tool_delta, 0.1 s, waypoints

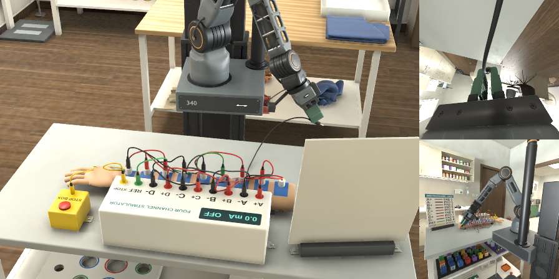R 323 878 1483, 54 82 -19, -12 29 95, 11. Base. Camera 1035, 0 54 84, 100 0 0

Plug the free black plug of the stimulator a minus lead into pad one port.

R515465472495516478490 B500500500
